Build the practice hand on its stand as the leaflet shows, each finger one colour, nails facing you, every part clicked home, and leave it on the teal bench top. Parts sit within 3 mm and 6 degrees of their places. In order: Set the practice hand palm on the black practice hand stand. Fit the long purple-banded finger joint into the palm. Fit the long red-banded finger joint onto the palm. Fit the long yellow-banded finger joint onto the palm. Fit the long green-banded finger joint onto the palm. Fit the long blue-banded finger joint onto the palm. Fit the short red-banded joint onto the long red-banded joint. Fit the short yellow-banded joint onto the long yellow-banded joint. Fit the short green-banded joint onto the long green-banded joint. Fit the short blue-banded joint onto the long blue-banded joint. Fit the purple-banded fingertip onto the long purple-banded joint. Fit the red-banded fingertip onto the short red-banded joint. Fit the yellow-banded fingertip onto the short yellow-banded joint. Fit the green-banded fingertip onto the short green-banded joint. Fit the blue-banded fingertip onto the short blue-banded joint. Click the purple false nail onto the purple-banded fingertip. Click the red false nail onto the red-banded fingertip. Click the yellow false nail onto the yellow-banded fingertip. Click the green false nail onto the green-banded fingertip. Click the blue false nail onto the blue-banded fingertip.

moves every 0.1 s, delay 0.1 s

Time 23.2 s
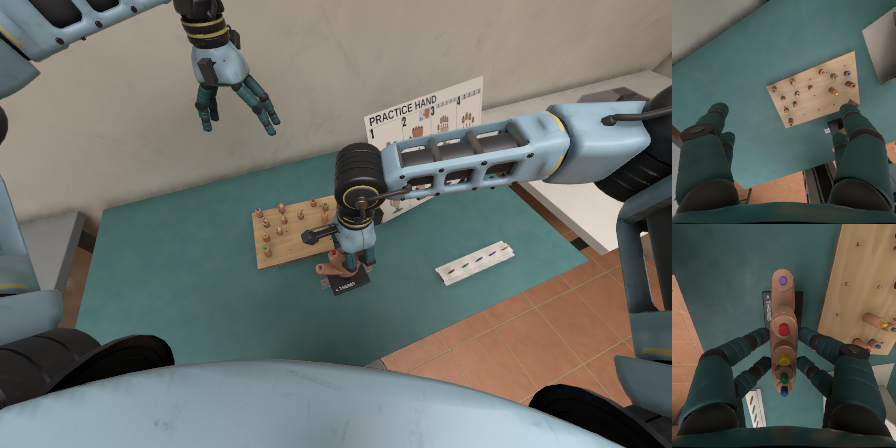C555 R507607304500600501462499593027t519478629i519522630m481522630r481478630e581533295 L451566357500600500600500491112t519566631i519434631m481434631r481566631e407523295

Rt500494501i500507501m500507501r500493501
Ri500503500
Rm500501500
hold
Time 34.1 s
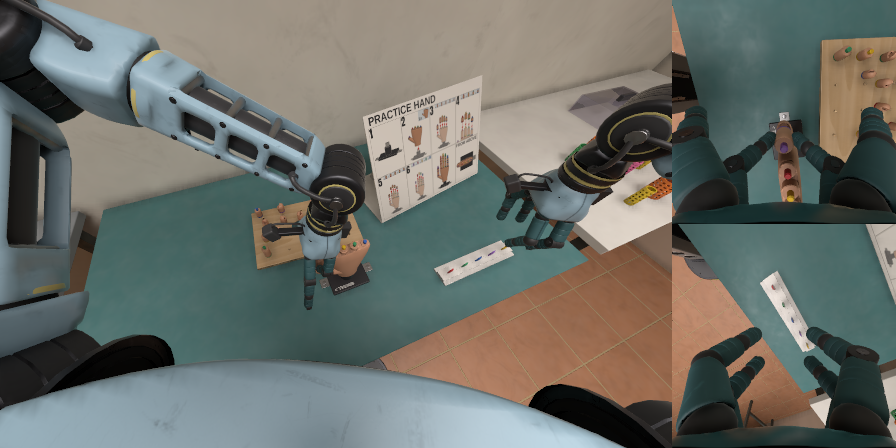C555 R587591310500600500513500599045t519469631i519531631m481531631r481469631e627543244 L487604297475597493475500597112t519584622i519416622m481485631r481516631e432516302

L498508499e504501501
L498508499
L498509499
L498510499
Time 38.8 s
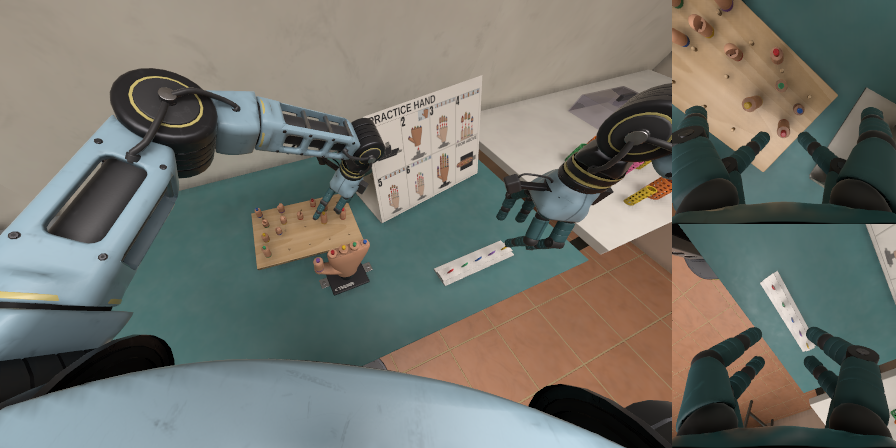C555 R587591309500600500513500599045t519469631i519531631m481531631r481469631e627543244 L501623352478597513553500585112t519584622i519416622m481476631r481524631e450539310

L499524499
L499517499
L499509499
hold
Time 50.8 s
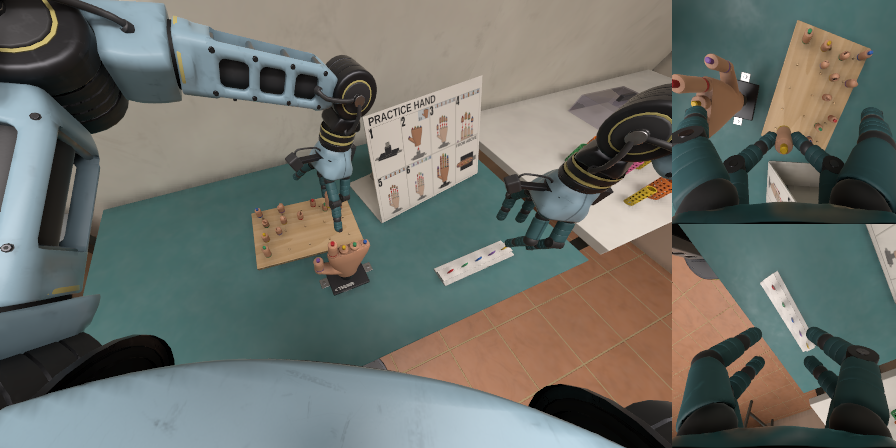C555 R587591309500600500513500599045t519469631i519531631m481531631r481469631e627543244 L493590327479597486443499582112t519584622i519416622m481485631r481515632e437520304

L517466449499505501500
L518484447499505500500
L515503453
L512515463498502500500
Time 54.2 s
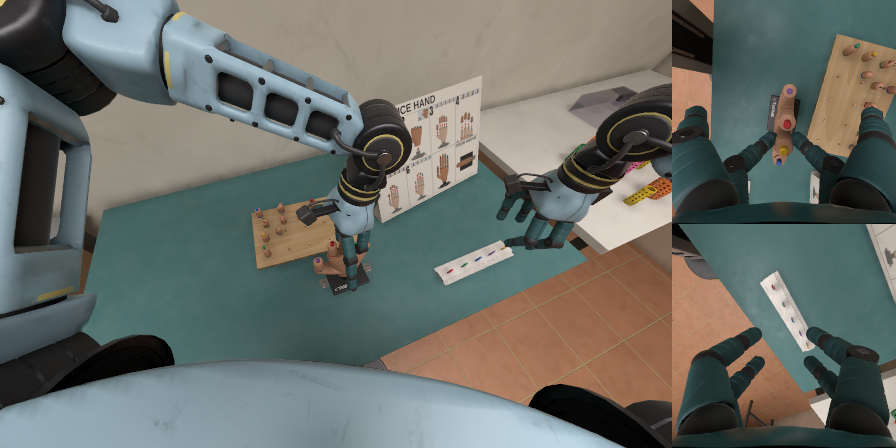C555 R587591310500600500513500599045t519469631i519531631m481531631r481469631e626543244 L500594301478597487450500587112t519584622i519416622m481485631r481515631e440514302

Lm500491499r500509499
Lm500495500r500504500
Lm500498500r500501500
Lm500501501
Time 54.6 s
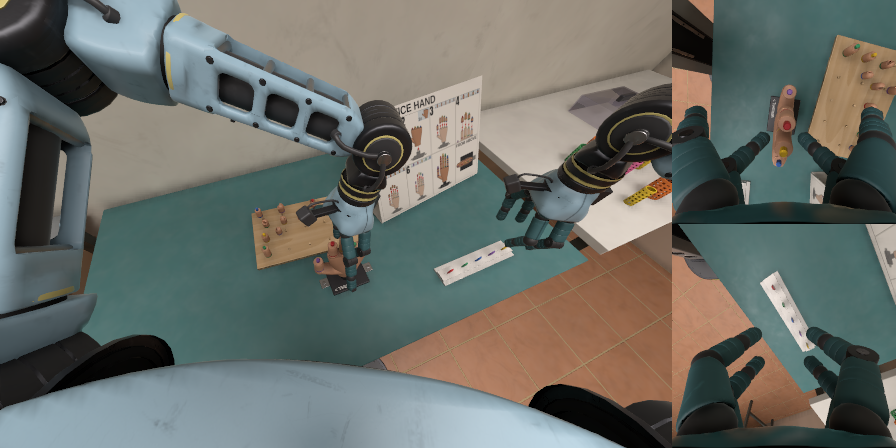C555 R587591310500600500513500599045t519469631i519531631m481531631r481469631e627543244 L500594301478597487450500587112t519584622i519416622m481475631r481525631e440514302

Lm500501500
Lm500501500
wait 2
L499488499500499500500
L496476497
L485469491500496500500
L472472484500494500500
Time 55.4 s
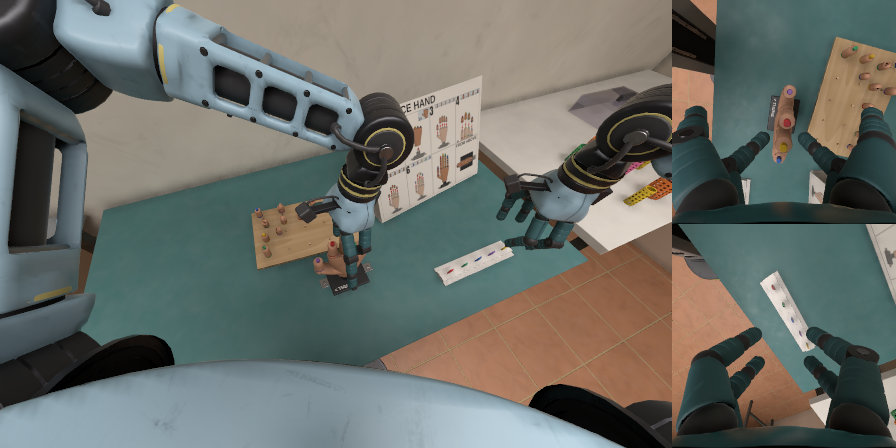C555 R587591310500600500513500599045t519469631i519531631m481531631r481469631e626543244 L499590301478597487449500586112t519584622i519416622m481476631r481524631e439512301

L458484481500491500500
L448499483500489500500
L442517495499486501500
L440530509499484501500
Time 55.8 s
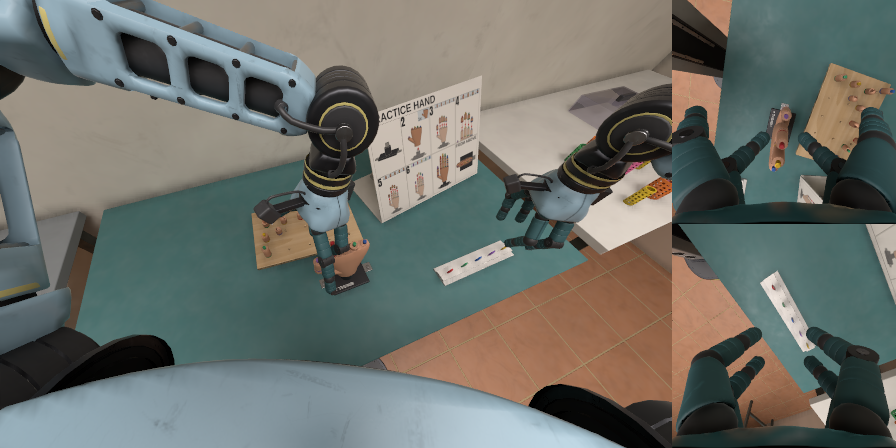C555 R587591310500600500513500599045t519469631i519531631m481531631r481469631e626543244 L487584296480597486441500581112t519584622i519416622m481476631r481524631e425509296

L442541524499482501500
L444546532500482501500
L448549535500483501500e461542498
L453549533501485501500e464551499
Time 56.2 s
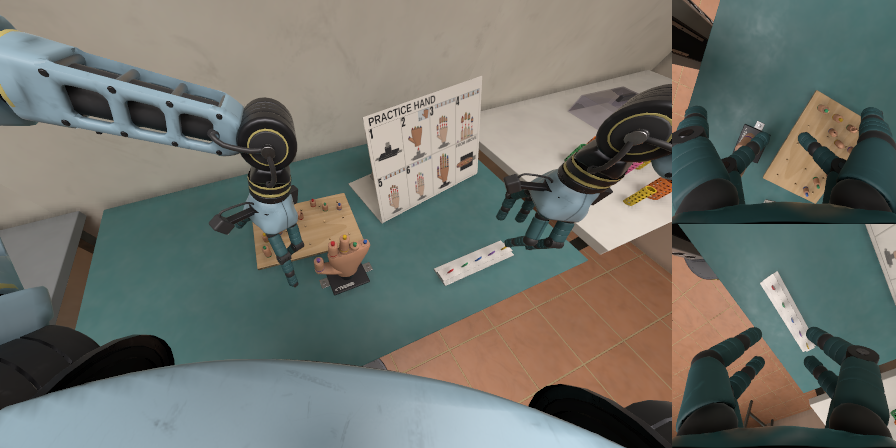C555 R587591310500600500513500599045t519469631i519531631m481531631r481469631e627543244 L467597302483597480426501567112t519584622i519416622m481476631r481524631e407517292

L462547527501488501500e473549500
L471543520501491501500e484537500
L483536511501495501500e493527502
L492528505e497521503
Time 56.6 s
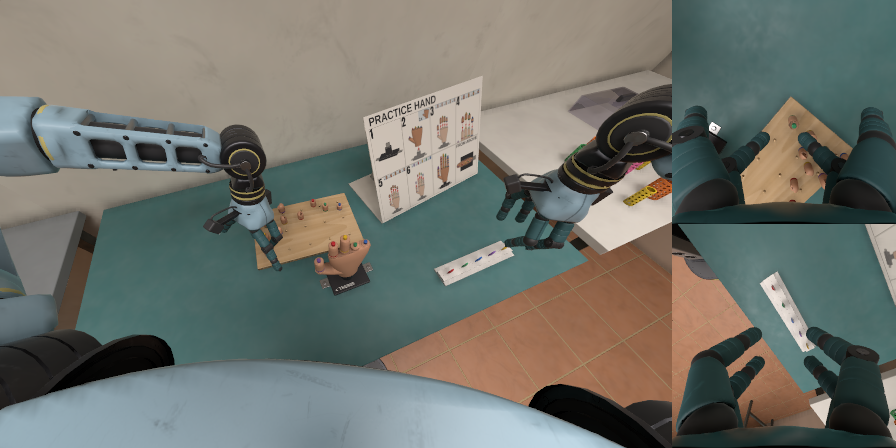C555 R587591310500600500513500599045t519469631i519531631m481531631r481469631e627543244 L454613312487596477416501554112t519584622i519416622m481476631r481524631e397533292

L497517501e498514502
hold
hold
hold
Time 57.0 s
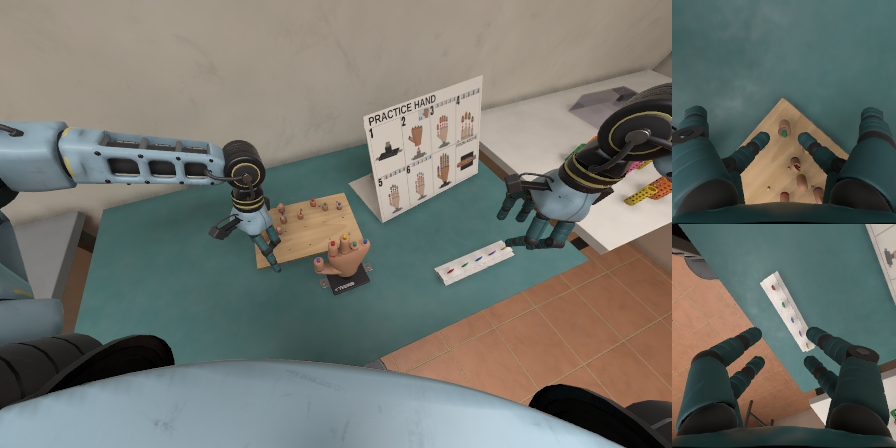C555 R587591310500600500513500599045t519469631i519531631m481531631r481469631e627543244 L451620314486596477415501553112t519584622i519416622m481476631r481524631e396538292

hold
hold
L500500499
hold
L500500499
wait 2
L500507500
L500514500
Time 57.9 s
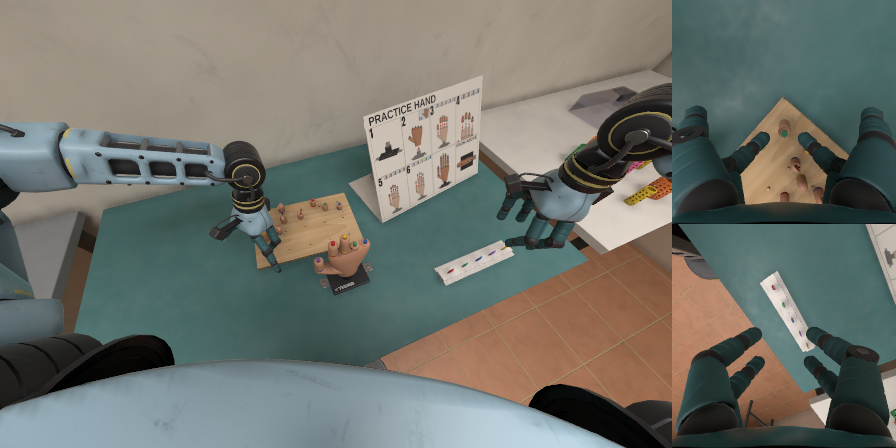C555 R587591310500600500513500599045t519469631i519531631m481531631r481469631e627543244 L451620314486597478415500553112t519584622i519416622m481476631r481524631e396538293

L499521500
L499523500
L499521499
L500515499
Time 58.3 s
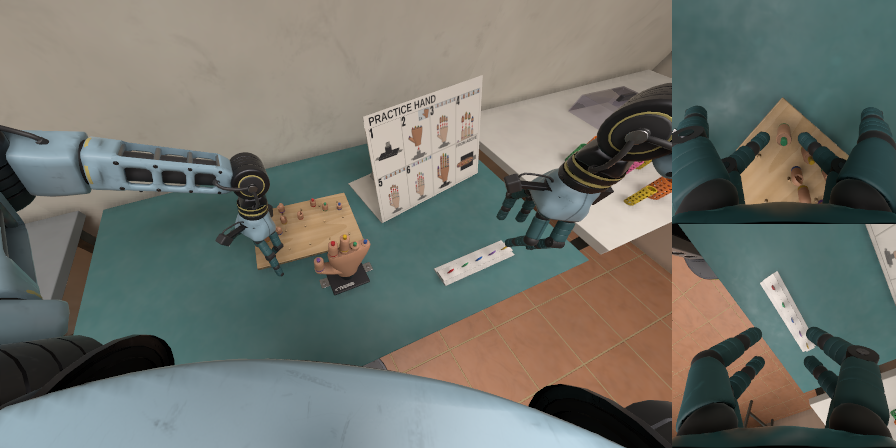C555 R587591310500600500513500599045t519469631i519531631m481531631r481469631e627543244 L451628314486596477415500553112t519584622i519416622m481476631r481524631e397541294

L500508499
hold
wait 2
Lm500508500r500492500
Lm500513499r500487499
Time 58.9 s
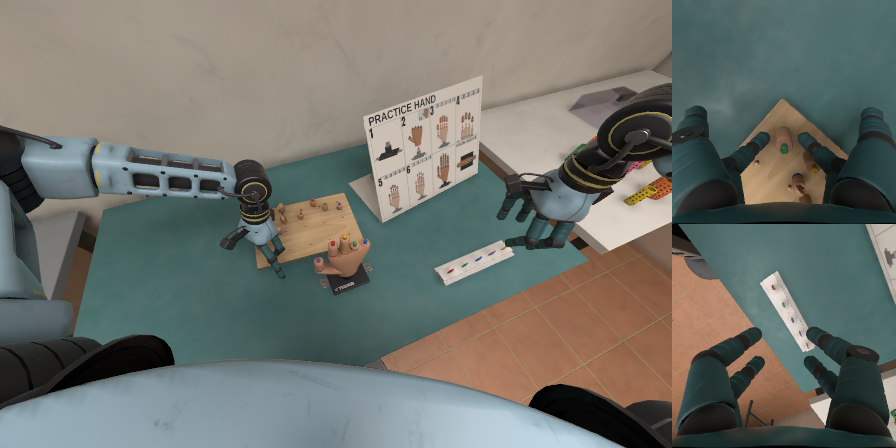C555 R587591310500600500513500599045t519469631i519531631m481531631r481469631e627543244 L451631314486597478415500553112t519584622i519416622m481476631r481524631e398542295

Lm500513498r500487498
Lm500513497r500487497
Lm500514496r500486496
Lm500514495r500486495
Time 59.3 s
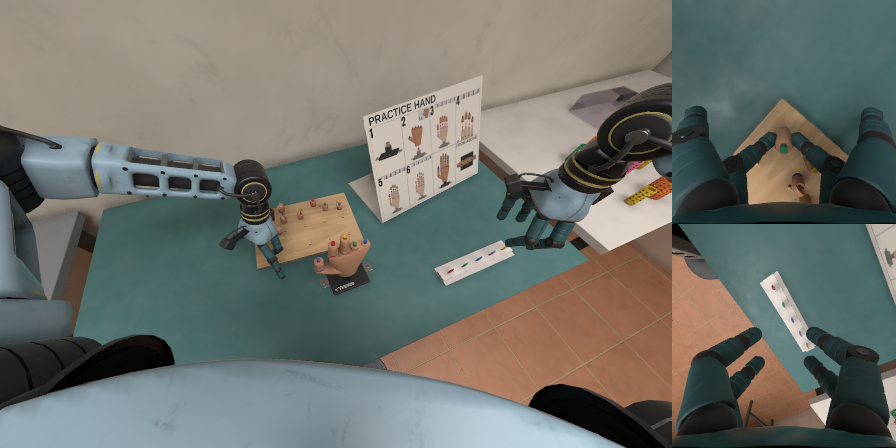C555 R587591310500600500513500599045t519469631i519531631m481531631r481469631e627543244 L451631314486597478415500553112t519584622i519416622m481485631r481515630e398542295

hold
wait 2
L500488499
L502475500
L510457503500502500500
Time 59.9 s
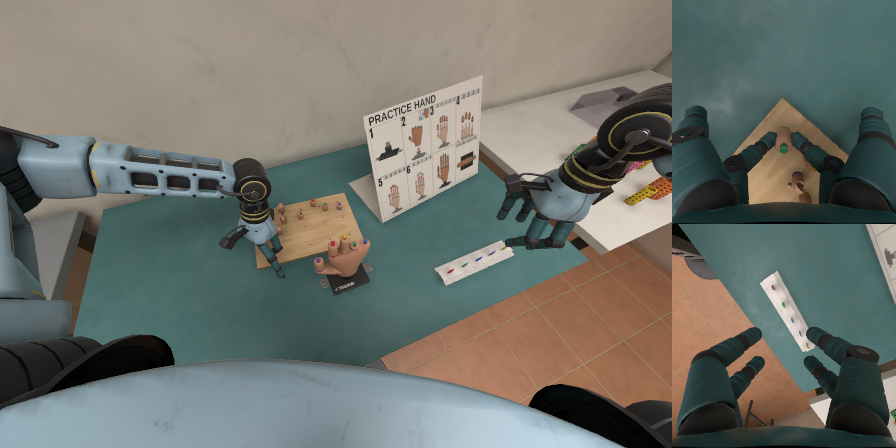C555 R587591310500600500513500599045t519469631i519531631m481531631r481469631e627543244 L451629314486597478415500553112t519584622i519416622m481486631r481514631e398542295

L521446506500505500500
L533438510500508500500e523472511
L541436512500509500500
L547436513500510500500
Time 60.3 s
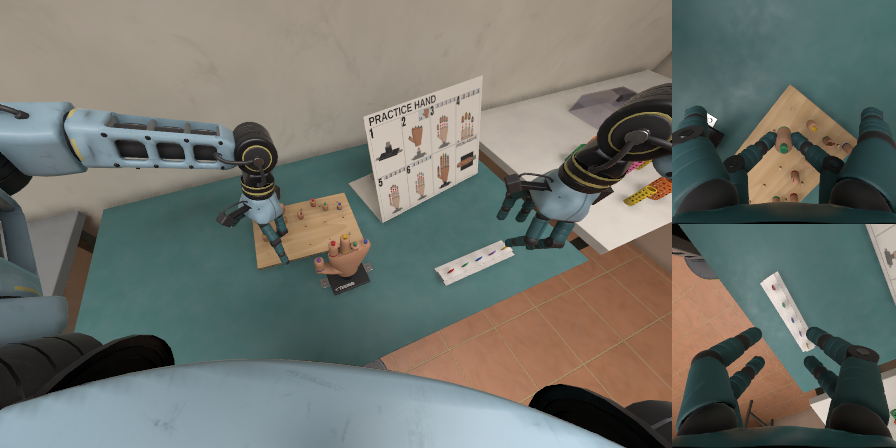C555 R587591310500600500513500599045t519469631i519531631m481531631r481469631e627543244 L460610317485597479419500558112t519584622i519416622m481486631r481514631e401535296

L550439512500510500500
L552444506500510500500
L554451498500510500500
L556463487500510500500
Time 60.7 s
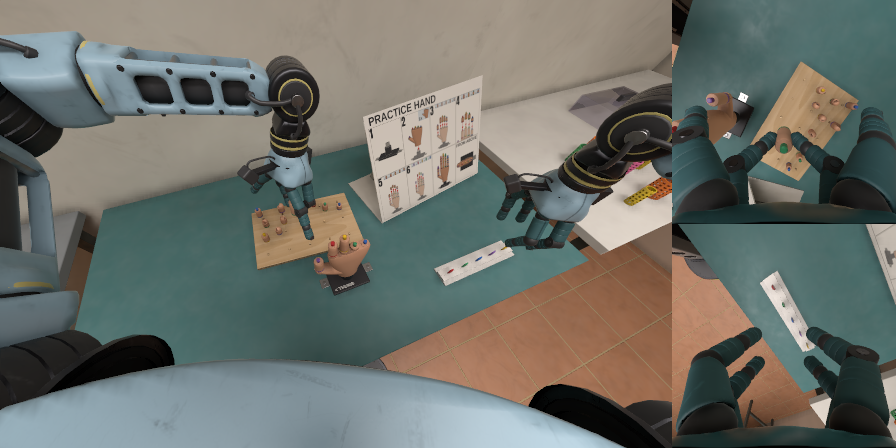C555 R587591309500600500513500599045t519469631i519531631m481531631r481469631e627543244 L477589321482597481426500567112t519584622i519416622m481486631r481514631e414526301

L556475477500509500500
L555488468500508499500
L552498464499508499500
L543509466499506499500
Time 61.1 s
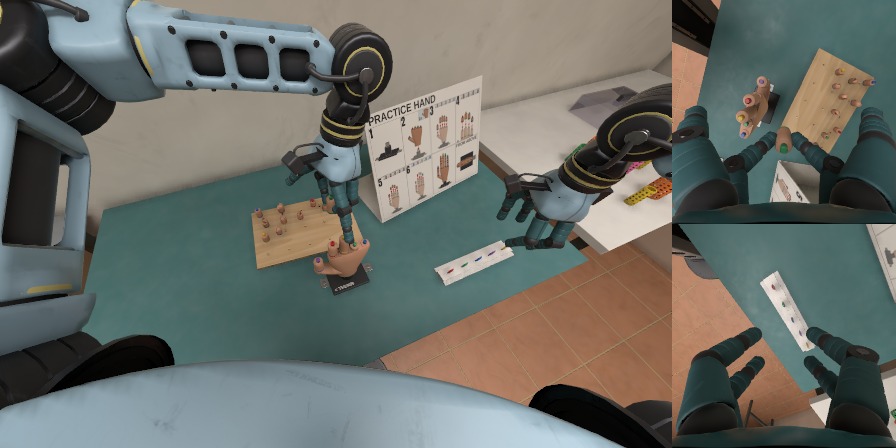C555 R587591309500600500513500599045t519469631i519531631m481531631r481469631e627543244 L497581313480597483434499575112t519584622i519416622m481486631r481514631e431521304

L533516473499504499500
L519520483500502499500
L508521491
L501514497500501499500
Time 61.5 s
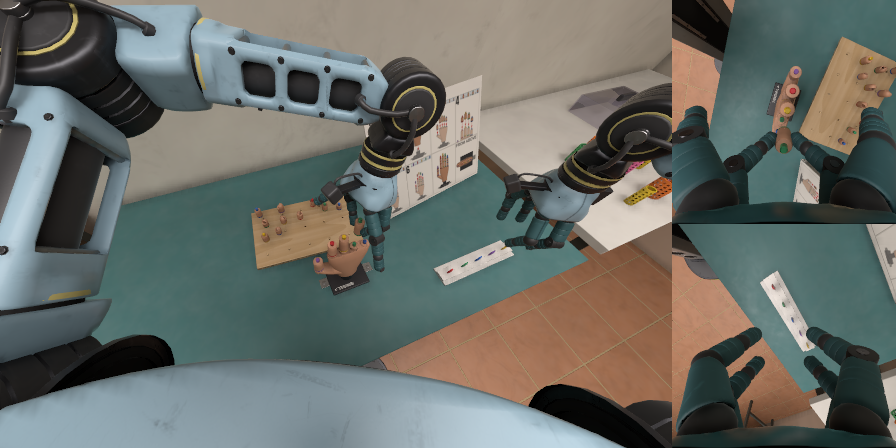C555 R587591310500600500513500599045t519469631i519531631m481531631r481469631e626543244 L507586305479596484438499578112t519584622i519416622m481486631r481514631e443522306

L499507499
hold
hold
hold
L496500497
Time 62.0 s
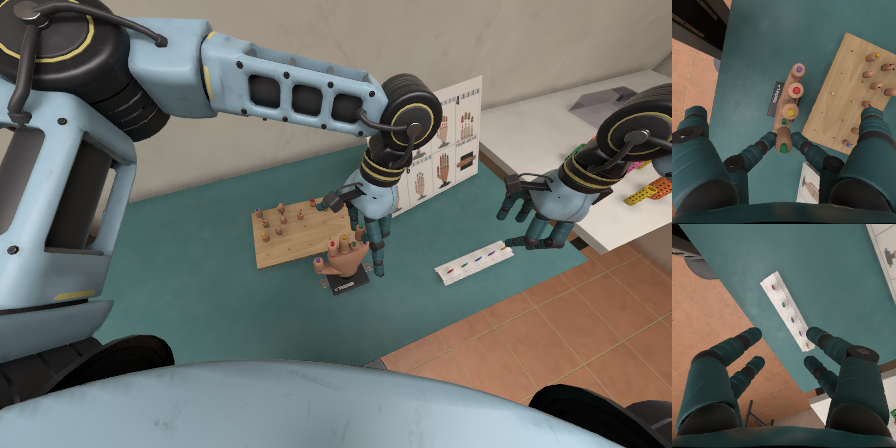C555 R587591310500600500513500599045t519469631i519531631m481531631r481469631e627543244 L508589305479596484438500579112t519584622i519416622m481486631r481514631e444523306

L494502495
L493504494e496497499
L494506495
L496507497
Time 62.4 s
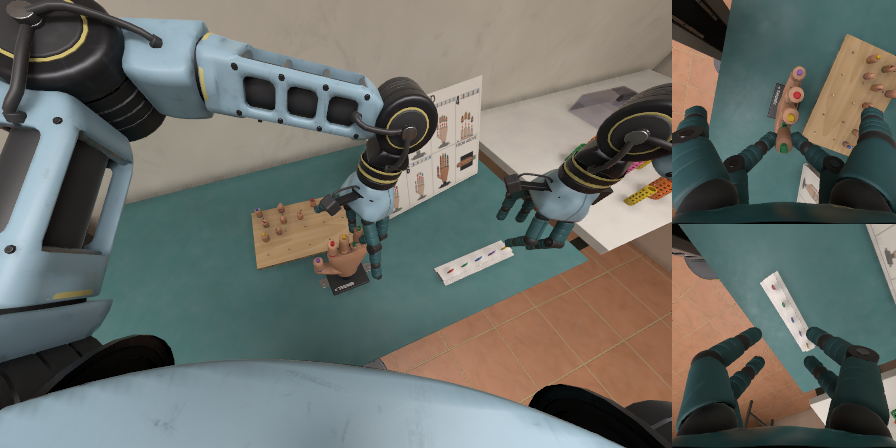C555 R587591310500600500513500599045t519469631i519531631m481531631r481469631e627543244 L507590304479597484438500579112t519584622i519416622m481486631r481514631e443523306

L498507499
L499507499
L499508499
L498508499
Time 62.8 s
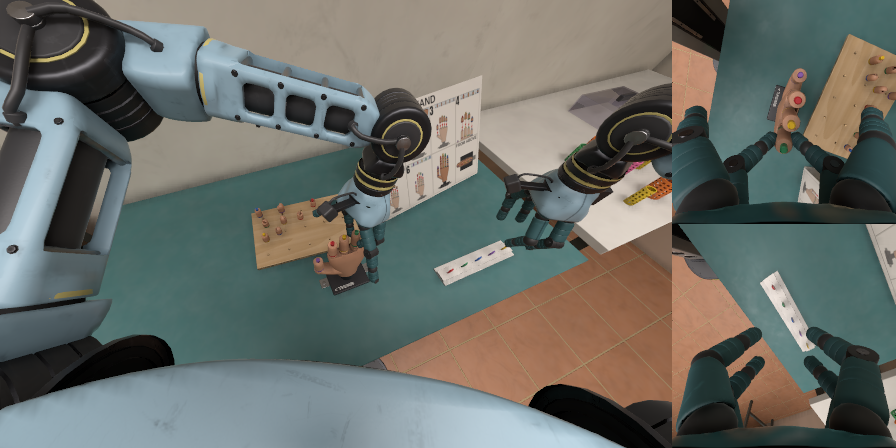C555 R587591310500600500513500599045t519469631i519531631m481531631r481469631e626543244 L506592303479597484438500579112t519584622i519416622m481486631r481514631e443523306

L498508498
L498509498
L498510499
L498510499
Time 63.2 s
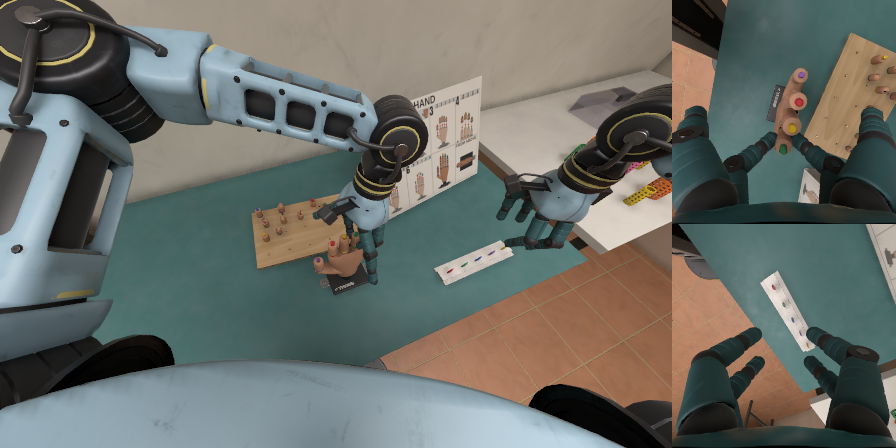C555 R587591310500600500513500599045t519469631i519531631m481531631r481469631e627543245 L506594303480597484438500579112t519584622i519416622m481486631r481514630e443524307

L499509499
hold
L498506499
L498503499
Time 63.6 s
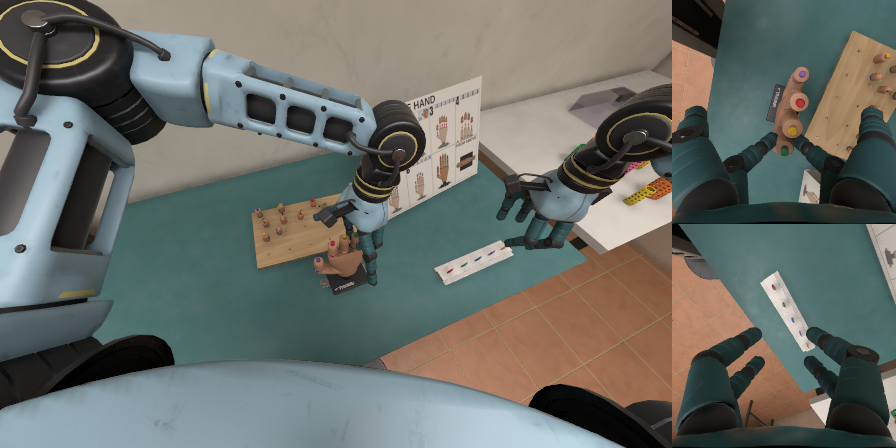C555 R587591310500600500513500599045t519469631i519531631m481531631r481469631e627543245 L506596303480597485438500579112t519584622i519416622m481487630r481515630e443524307

L499500499
L499499499
hold
hold
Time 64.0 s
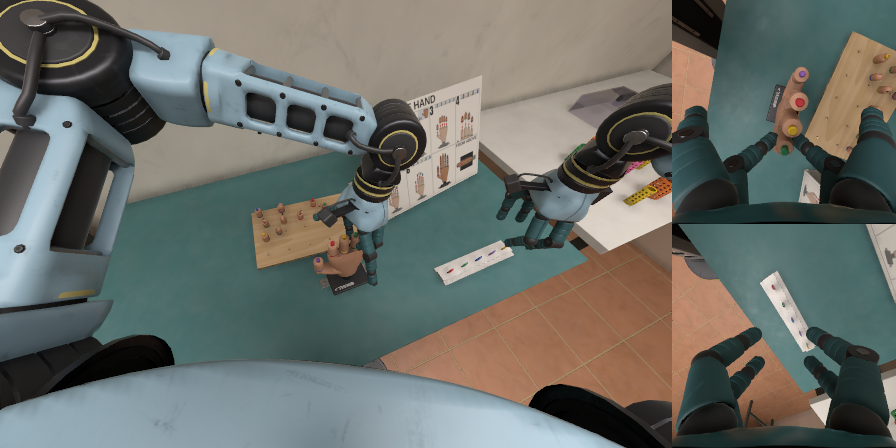C555 R587591310500600500513500599045t519469631i519531631m481531631r481469631e627543244 L506595303480597484438500579112t519584622i519416622m481486630r481515631e443524307

hold
Lm500490500r500510500
Lm500492499r500508499
Lm500493498r500507498
Lm500492500r500508500
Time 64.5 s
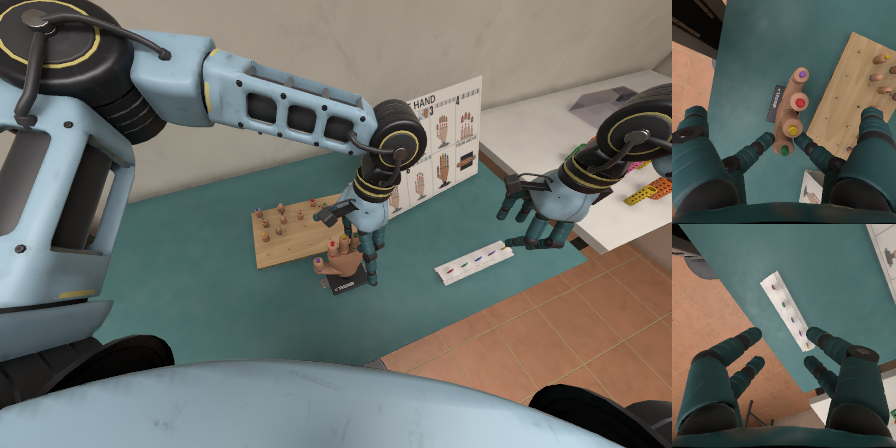C555 R587591310500600500513500599045t519469631i519531631m481531631r481469631e626543244 L506595303479597484438500579112t519584622i519416622m481480630r481521630e443524307

Lm500495501r500503501
Lm500497502
Lm500500501r500499501
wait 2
L499487499
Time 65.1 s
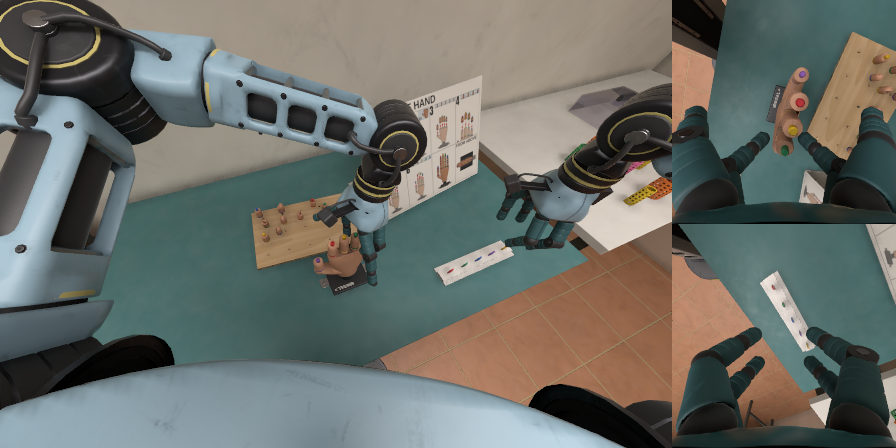C555 R587591310500600500513500599045t519469631i519531631m481531631r481469631e626543244 L506595303479597484438500579112t519584622i519416622m481476631r481524631e443524307

L498473500500501500500
L493458503500505500500
L485452508500509500500
L470458518500513500500
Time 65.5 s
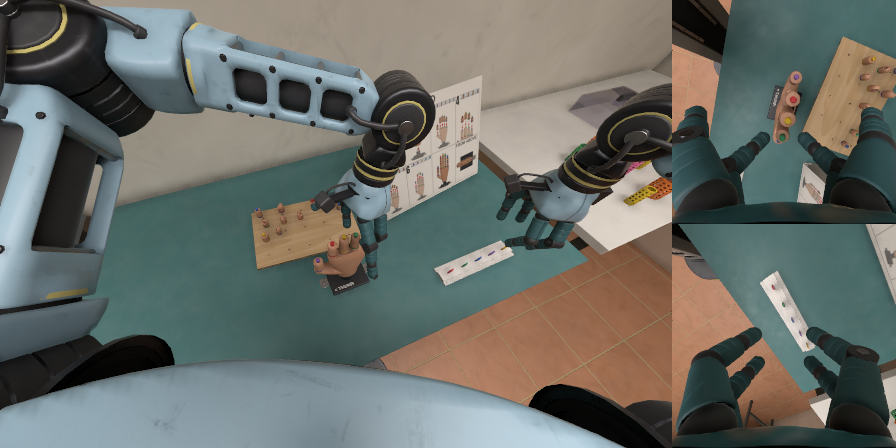C555 R587591310500600500513500599045t519469631i519531631m481531631r481469631e626543244 L505585304479597485441500581112t519584622i519416622m481476631r481524631e441521305

L456472529500516500500
L443493538500518500500
L437511542500520501500
L436526543500522501500
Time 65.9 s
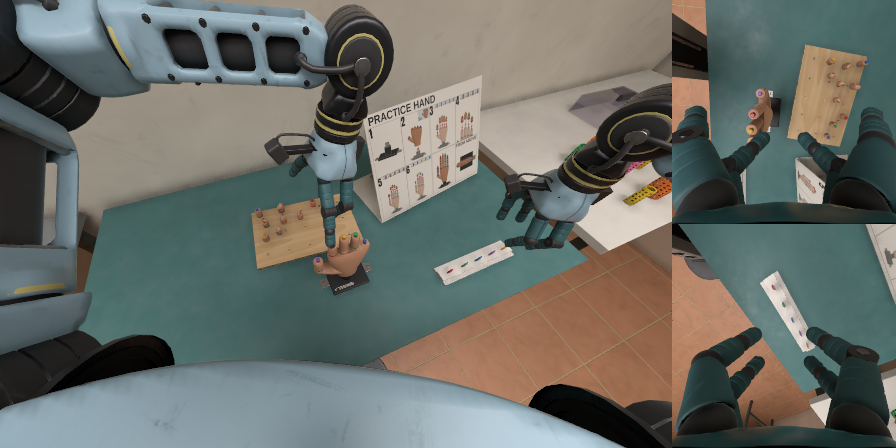C555 R587591310500600500513500599045t519469631i519531631m481531631r481469631e626543244 L489577315478597489458501591112t519584622i519416622m481476631r481524631e429519303

L437535541500523501500
L439541540501524501500
L440545539501524501500
L441547539501523501500e469522490
